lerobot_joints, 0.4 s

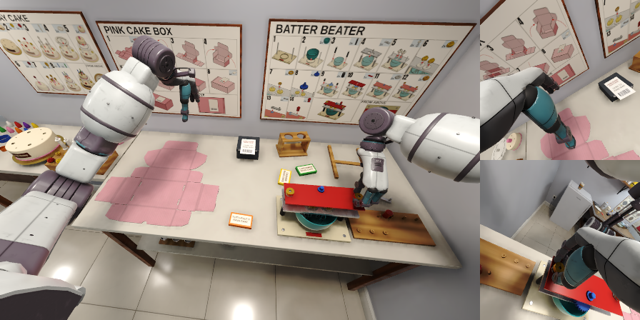R joints 78 59 -85 99 105 -106 -133, 503 -359 195, 1 0 -100, -100 8 -1, 24, tips 22 34 154, 34 79 155, 9 78 155. L joints 53 39 -26 103 39 -92 28, 743 287 347, 0 0 -100, -100 0 0, 119, tips 21 13 152, 30 -130 154, 6 -130 154. Torso joints 569. Base. Camera 107 10 748, 68 8 -73, 12 -99 0
{"right_j1.pos": 78.3, "right_j2.pos": 59.2, "right_j3.pos": -85.2, "right_j4.pos": 99.3, "right_j5.pos": 105.1, "right_j6.pos": -106.4, "right_j7.pos": -133.2, "right_grip.pos": 20, "right_thumb_x.pos": 21.6, "right_thumb_y.pos": 34.3, "right_thumb_z.pos": 153.6, "right_index_x.pos": 34.3, "right_index_y.pos": 78.7, "right_index_z.pos": 155.1, "right_middle_x.pos": 8.9, "right_middle_y.pos": 77.9, "right_middle_z.pos": 154.9, "left_j1.pos": 52.9, "left_j2.pos": 38.7, "left_j3.pos": -26.4, "left_j4.pos": 102.7, "left_j5.pos": 38.6, "left_j6.pos": -92.4, "left_j7.pos": 28.4, "left_grip.pos": 100, "left_thumb_x.pos": 21.4, "left_thumb_y.pos": 13.5, "left_thumb_z.pos": 151.9, "left_index_x.pos": 29.9, "left_index_y.pos": -129.6, "left_index_z.pos": 153.6, "left_middle_x.pos": 5.8, "left_middle_y.pos": -130.1, "left_middle_z.pos": 154.5, "t1.pos": 568.6, "forward.pos": 0.0, "left.pos": 0.0, "turn_left.pos": 0.0}

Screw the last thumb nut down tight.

{"right_j1.pos": 78.4, "right_j2.pos": 59.1, "right_j3.pos": -85.2, "right_j4.pos": 99.4, "right_j5.pos": 104.9, "right_j6.pos": -106.6, "right_j7.pos": -133.1, "right_grip.pos": 5, "right_thumb_x.pos": 22.3, "right_thumb_y.pos": 45.6, "right_thumb_z.pos": 150.9, "right_index_x.pos": 32.7, "right_index_y.pos": 74.7, "right_index_z.pos": 153.1, "right_middle_x.pos": 8.9, "right_middle_y.pos": 74.3, "right_middle_z.pos": 152.9, "left_j1.pos": 52.8, "left_j2.pos": 38.7, "left_j3.pos": -26.3, "left_j4.pos": 102.7, "left_j5.pos": 38.6, "left_j6.pos": -92.4, "left_j7.pos": 28.4, "left_grip.pos": 100, "left_thumb_x.pos": 21.3, "left_thumb_y.pos": 13.5, "left_thumb_z.pos": 151.9, "left_index_x.pos": 30.0, "left_index_y.pos": -129.5, "left_index_z.pos": 153.6, "left_middle_x.pos": 5.8, "left_middle_y.pos": -130.1, "left_middle_z.pos": 154.5, "t1.pos": 568.6, "forward.pos": 0.0, "left.pos": 0.1, "turn_left.pos": 0.0}
